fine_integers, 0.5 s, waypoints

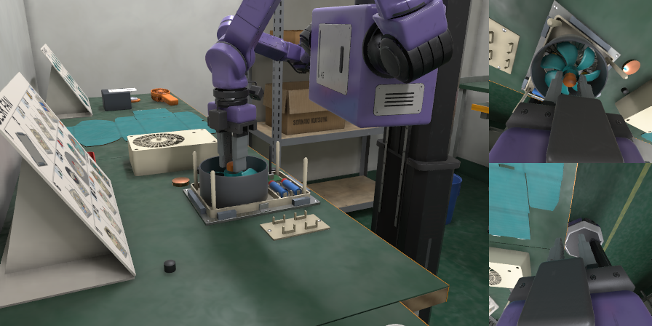R 312 -385 918, 0 0 -100, -85 -53 0, 31. L 392 153 884, 0 0 -100, 55 -83 -1, 32. Base. Camera 508 963 1163, -16 -93 -32, -98 17 -1
31209,-38521,91766,-27437,15276,-21,3075,39171,15288,88390,-30035,-9038,13,3157,0,0,0

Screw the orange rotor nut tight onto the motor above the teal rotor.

31222,-38486,91784,-27449,15276,-36,3075,39167,15311,88374,-26483,-16791,39,2542,-13,0,3
